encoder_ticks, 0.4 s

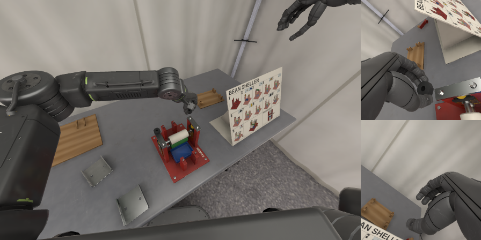R joints 110 72 -70 93 95 -74 4, 531 -362 1226, 28 10 -96, 90 33 29, 35, tips 12 15 104, 18 63 105, 3 63 105, -11 64 102, -23 65 92. L joints 96 19 -96 103 67 -57 49, 495 -81 960, 0 -1 -100, -72 69 -1, 19, tips 12 -23 104, 20 -54 105, 5 -54 105, -8 -36 47, -18 -35 43. Torso joints 671. Base. Camera 130 -10 1337, 64 -6 -77, -9 -100 0
3305,2863,1248,3102,3133,1201,2098,35,12,15,104,18,63,105,3,63,105,-11,64,102,-23,65,92,3137,2266,961,3219,2813,1394,2602,19,12,-23,104,20,-54,105,5,-54,105,-8,-36,47,-18,-35,43,671,0,0,2048

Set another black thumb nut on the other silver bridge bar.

3305,2863,1248,3103,3132,1201,2099,35,12,15,104,18,63,105,3,63,105,-11,64,102,-23,65,92,3118,2258,951,3225,2786,1404,2618,3,14,-45,97,18,-43,101,5,-43,100,-8,-36,47,-18,-35,43,671,0,0,2048
